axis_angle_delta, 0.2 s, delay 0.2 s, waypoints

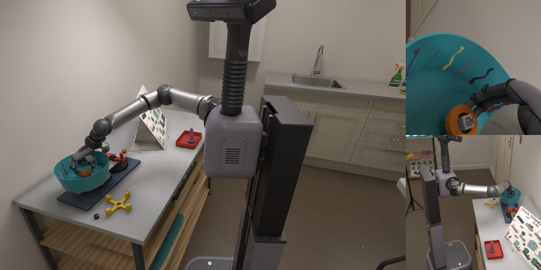R 611 -104 112, 1 0 -100, 90 43 0, 36, tips 13 14 104, 20 63 105, 5 63 105, -8 37 47. Base. Camera 136 623 688, 0 -88 -47, -100 -1 3

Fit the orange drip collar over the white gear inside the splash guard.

position: 0.0 0.0 -0.9; rotation: -0.02 0.56 0.83 0.6; gripper: 3.6; thumb: 0.0 -0.1 0.0; index: 0.0 0.1 0.0; middle: 0.0 0.1 0.0; ring: 0.0 -0.1 0.1
base: 0.0 0.0 0.0
